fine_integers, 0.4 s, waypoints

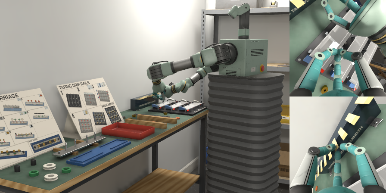R 731 -3 68, 91 25 -34, -33 -9 -94, 15, tips 0 -15 147, 14 7 147, -13 7 147. L 591 70 72, 16 -58 -80, -2 -81 59, 0, tips 0 7 147, 6 -4 147, -7 -4 147. Base. Camera -1115 2051 505, 68 -72 -16, -73 -69 0
73139,-319,6791,-16013,12252,-8576,1455,0,-1505,14651,1369,746,14700,-1322,748,14673,59068,6996,7234,25040,381,2059,0,0,673,14661,642,-440,14737,-653,-438,14718,0,0,0

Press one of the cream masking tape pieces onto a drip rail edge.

73458,-199,6706,-16041,12327,-8608,0,0,-627,14654,523,287,14710,-523,285,14680,59042,6971,7240,25058,308,2084,23,0,246,14435,45,-130,14378,-152,-159,14441,-16,65,-2
